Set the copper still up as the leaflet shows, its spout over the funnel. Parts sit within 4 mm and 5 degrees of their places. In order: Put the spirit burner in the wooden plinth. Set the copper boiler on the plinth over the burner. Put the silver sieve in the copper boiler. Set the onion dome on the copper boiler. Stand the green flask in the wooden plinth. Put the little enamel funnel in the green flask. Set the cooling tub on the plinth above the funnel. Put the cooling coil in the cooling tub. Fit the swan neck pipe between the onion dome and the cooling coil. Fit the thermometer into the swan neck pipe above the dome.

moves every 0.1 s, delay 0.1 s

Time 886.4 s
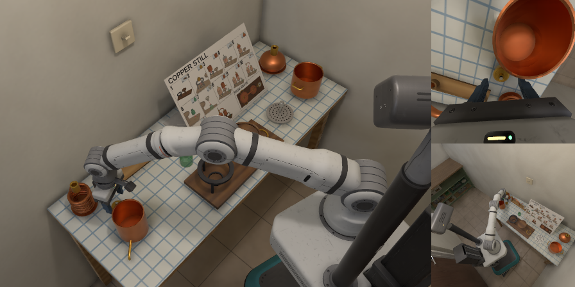C553 R421797419500600500469500405065e504698407

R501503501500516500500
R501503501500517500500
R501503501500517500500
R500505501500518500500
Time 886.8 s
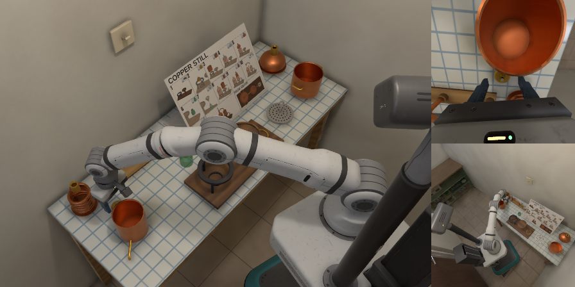C553 R421799420500600500444500417065e503698407

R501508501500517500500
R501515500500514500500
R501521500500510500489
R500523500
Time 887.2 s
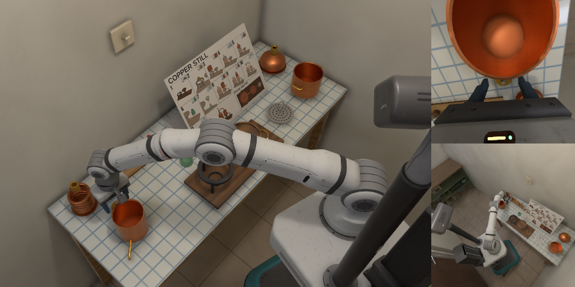C553 R421804420500600500427500432065e503700407

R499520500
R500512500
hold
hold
